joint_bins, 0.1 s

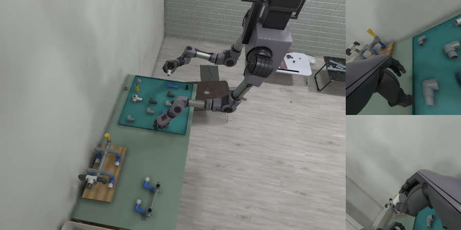R joints 8 -2 91 89 -54 1, 535 -15 292, -2 100 2, 99 1 14, 21, tips 16 27 124, 22 62 126, 5 62 125, -12 43 56, -28 40 51. L joints 8 -2 78 -21 -54 34, 530 301 79, 1 0 -100, -90 -44 0, 62, tips 15 -8 124, 24 -85 126, 5 -85 125, -11 -40 66, -27 -38 60. Torso joints 586. Base. Camera 361 1140 1428, 7 -57 -82, -99 -16 3

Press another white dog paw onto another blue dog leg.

128 128 128 128 128 128 17 128 128 128 128 128 128 128 128 128 128 128 128 128 128 128 128 128 128 128 128 128 164 128 128 128 128 128 128 128 128 128 128 128 128 128 128 128 128 135 105 133
